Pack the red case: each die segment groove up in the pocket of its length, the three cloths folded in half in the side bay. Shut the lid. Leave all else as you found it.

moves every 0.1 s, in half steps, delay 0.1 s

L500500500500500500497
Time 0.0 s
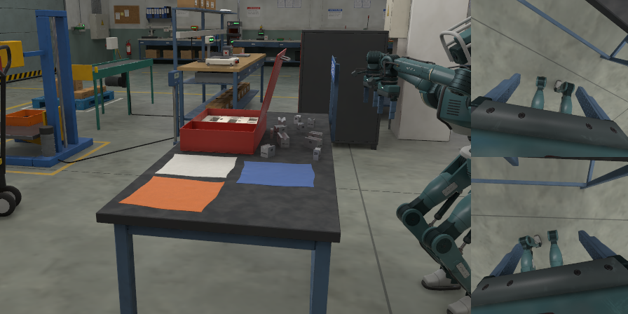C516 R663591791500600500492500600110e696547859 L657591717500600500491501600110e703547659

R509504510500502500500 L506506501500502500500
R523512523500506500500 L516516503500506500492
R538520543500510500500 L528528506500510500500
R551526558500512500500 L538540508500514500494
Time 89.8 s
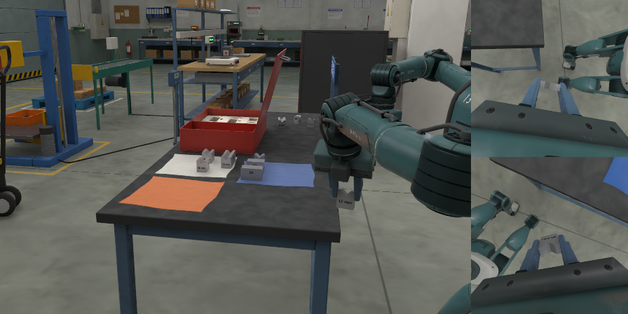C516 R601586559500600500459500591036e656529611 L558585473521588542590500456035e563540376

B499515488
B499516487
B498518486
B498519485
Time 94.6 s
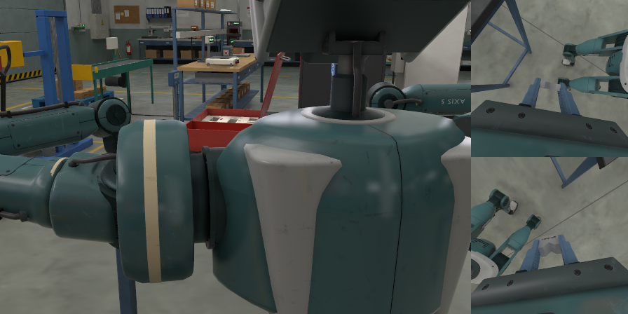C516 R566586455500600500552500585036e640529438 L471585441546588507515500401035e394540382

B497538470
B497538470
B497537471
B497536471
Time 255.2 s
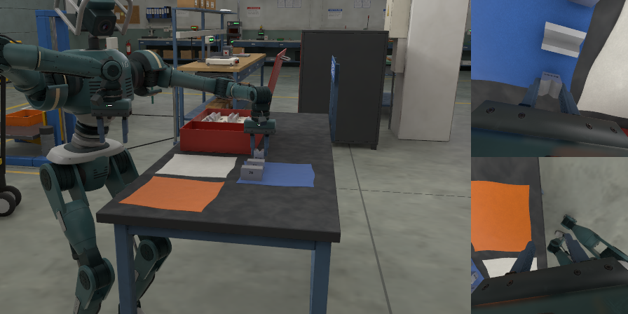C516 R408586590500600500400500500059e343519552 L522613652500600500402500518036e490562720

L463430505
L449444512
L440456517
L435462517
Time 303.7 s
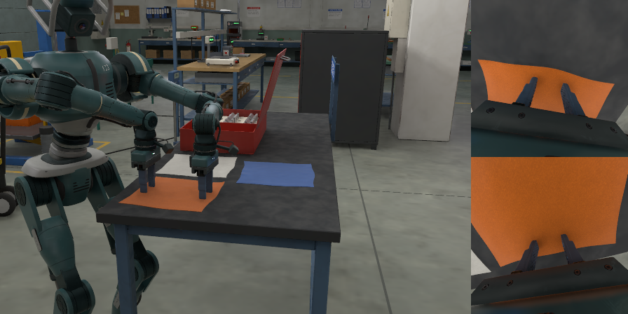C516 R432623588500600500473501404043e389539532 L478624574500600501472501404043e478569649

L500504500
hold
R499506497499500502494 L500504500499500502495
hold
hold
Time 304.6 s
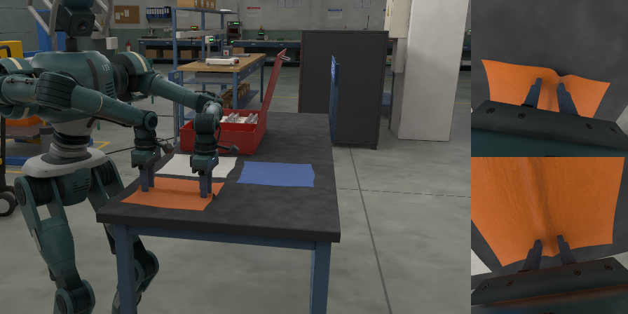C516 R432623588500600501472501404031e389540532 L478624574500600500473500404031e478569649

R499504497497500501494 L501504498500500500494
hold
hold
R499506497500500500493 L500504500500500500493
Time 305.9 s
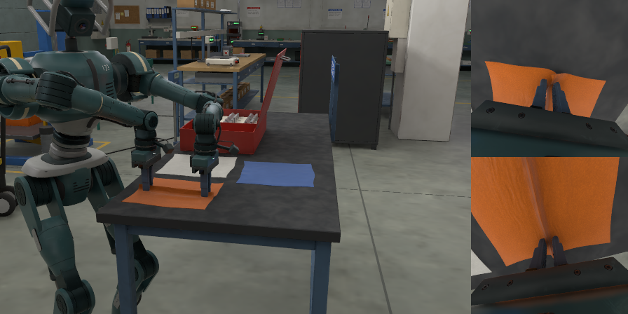C516 R432623588500600500473500404009e389540532 L478624574500600500473500404009e478569649

hold
R501504498500500500495
hold
hold
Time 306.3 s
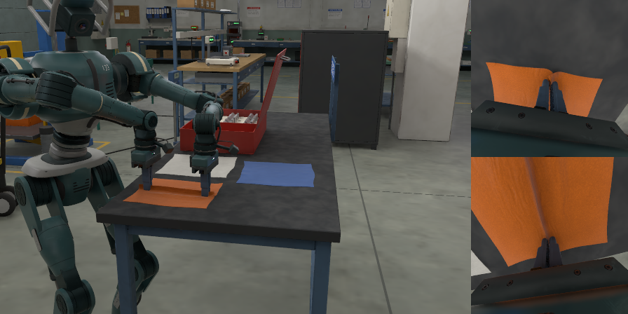C516 R432623588500600500473500404002e389539532 L478624574500600500473500404005e478569649

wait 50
R501492498 L500492500
R500478500 L500478500
R500460500 L500460500500500500495
R498448499e492466499 L500448500
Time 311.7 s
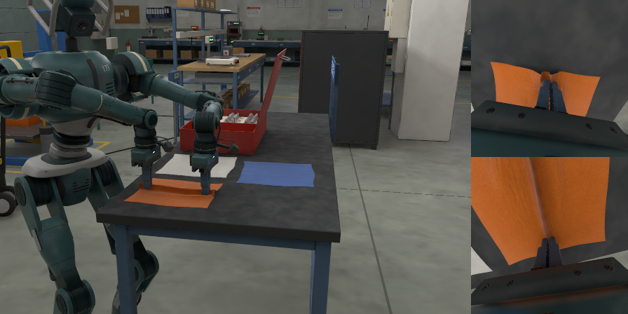C516 R432621587501600500473500404002e389538532 L478622574500600500473500404004e478569649

R500442500e490462498 L502444501
R500442500e490466498 L500444500
R500442500e488468497 L500444500
R501442498 L501444498
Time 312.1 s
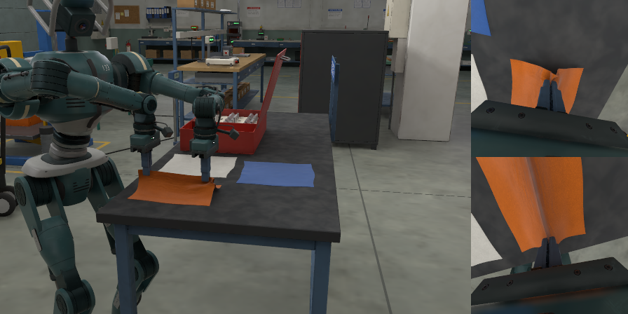C516 R432610587501600500473500404002e387531531 L478611574500600500473500404002e479564649

R502444495 L502444496
R503444493502498501500 L503444497
R505444489502496501500 L504446495500498500500
R506446487499496502500 L505444494500496500500e502456490
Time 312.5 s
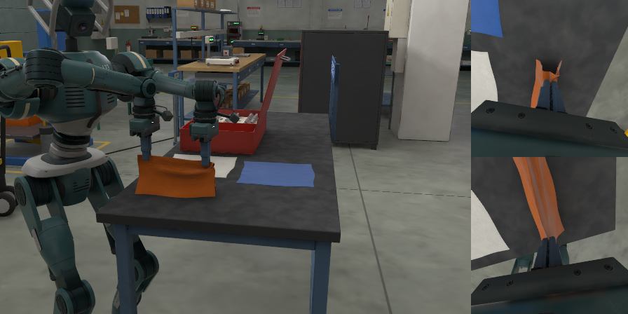C516 R433597586500600500473500404002e384525530 L478599574500600500473500404002e480558647

R505446485499496502500 L506446492500494500500e502446490
R505446483500496500500 L506444492e500454491
R508446482500496500500 L506446492500496500500e499458488
R508446482500496500500e495488502 L506446492500494500500e496452489
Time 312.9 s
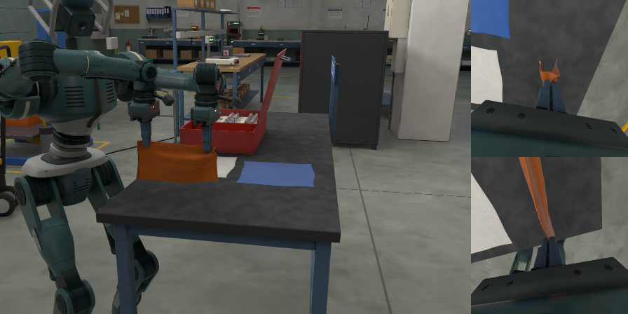C516 R434586583500600500476500403002e381520530 L480587572500600500476500403002e480549645

R507446484500494500500e487480501 L508446492500494500500e494454489
R505448483 L509446491500496500500e491456490
R505456485500496500500 L506454492500496500500e491458490
R505466489 L505464494e492468492
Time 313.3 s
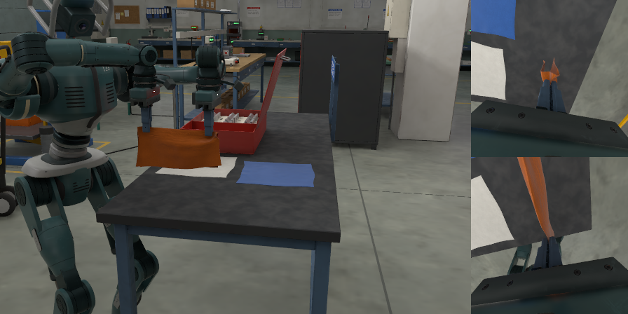C516 R435574580500600500479500402002e378516530 L481575570500600500479500402002e479539643

R503476493500498500500 L504474495
R502484495498498499500 L501482498500498500500
R502490496 L501490498
hold
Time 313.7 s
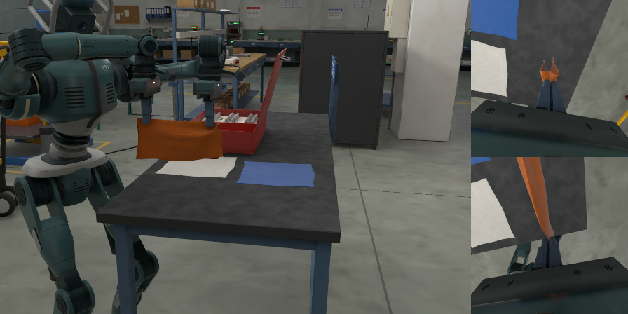C516 R436569578500600500481500402002e377514530 L482570569500600500481500402002e478534641

hold
hold
hold
hold
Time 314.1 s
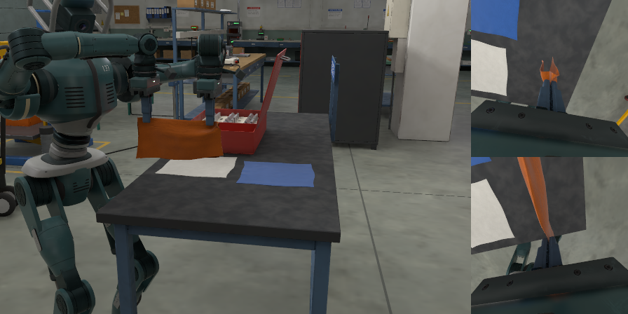C516 R436568577500600500481500402002e377514530 L482569569500600500481500402002e478534641

hold
hold
hold
hold
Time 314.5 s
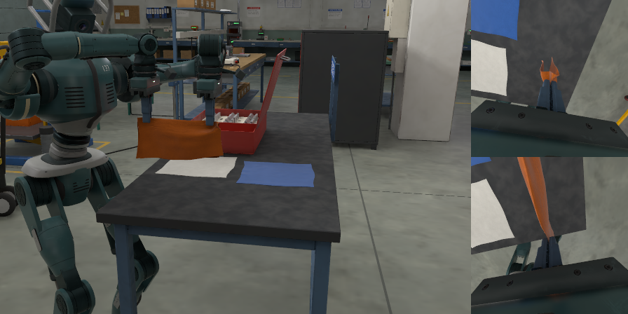C516 R436568577500600500481500402002e377514530 L482569569500600500481500402002e478534641

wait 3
B499501500
B498503500
B496506500
B495510500
B493513500
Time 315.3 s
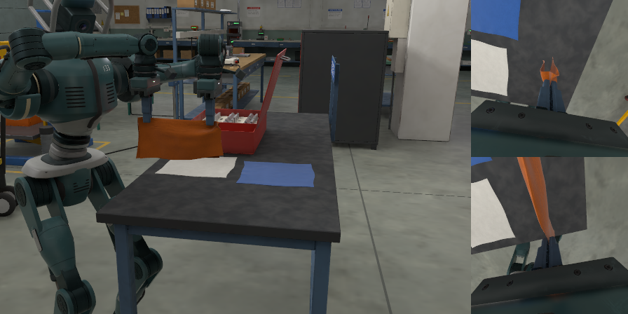C516 R436568578500600500481500402002e377514531 L482569570500600500482500402002e478534642

B491516500
B489518500
B487521500
B486523500
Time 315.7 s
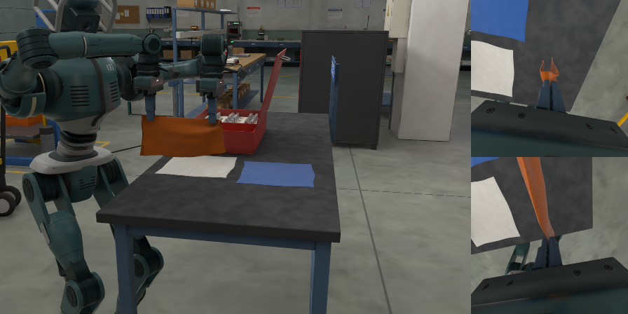C516 R438568586500600500481500402002e379514539 L484569578500600500482500402002e479534650

B484526500
B483529500
B482531500
B481532500
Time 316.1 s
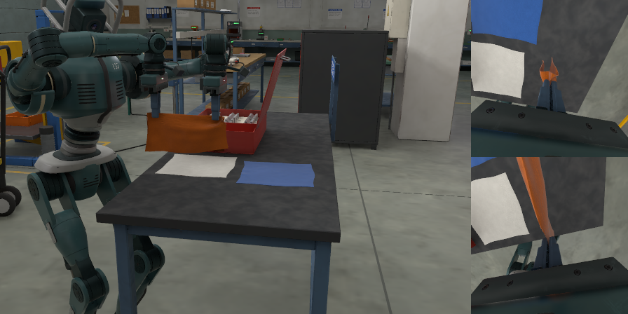C516 R440568599500600500481500402002e381514551 L486569590500600500481500402002e481534662

B479534500
B478536500
B478537500
B478538500
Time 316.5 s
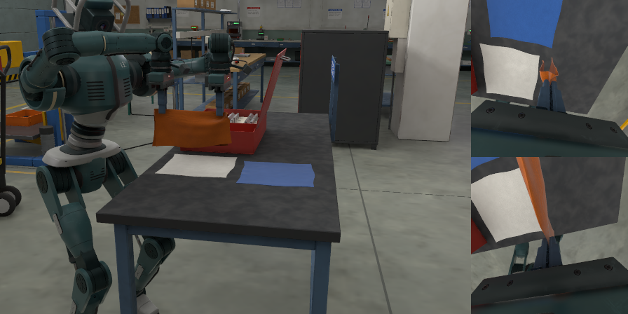C516 R443568615500600500481500402002e383514568 L488569607500600500481500402002e484534679

B477539500
B476540500
B476541500
B476541500
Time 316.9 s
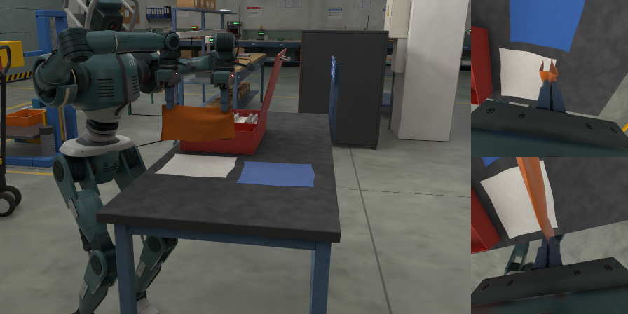C516 R446568634500600500481500402002e387514587 L492569626500600500482500402002e487534698

B476540500
B476539500
B477539500
B477539500
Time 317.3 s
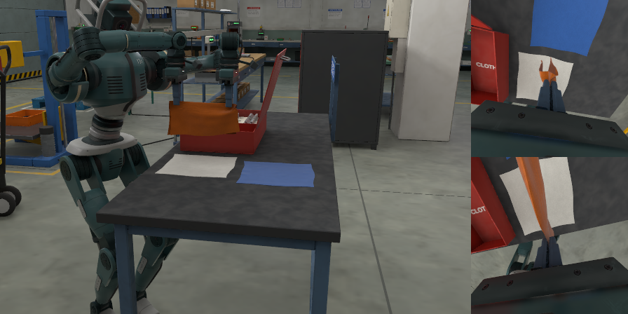C516 R449568652500600500481500402002e390514607 L495569644500600500481500402002e491534718

B478538500
B478536500
B479534500
B480533500
